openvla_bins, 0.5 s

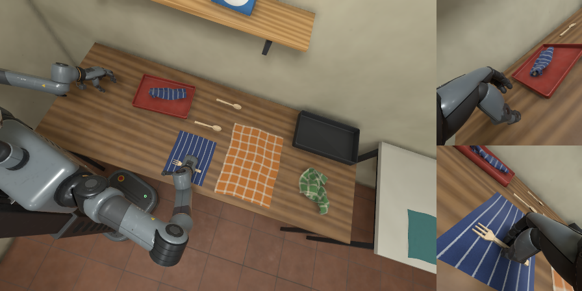R -159 107 1147, -11 32 94, 31 -89 34, 14, tips 17 28 125, 24 58 125, 6 59 125, -13 42 58. L -564 -310 1108, 9 35 93, -57 79 -25, 55, tips 17 -11 124, 27 -83 125, 6 -83 125, -13 -40 67. Base. Camera 1146, 11 -33 -94

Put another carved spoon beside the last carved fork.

128 128 128 128 128 128 67 128 129 127 128 131 127 128 132 128 128 127 134 128 128 128 128 128 128 148 128 128 128 128 128 128 128 128 128 128 128 128 128 128 128
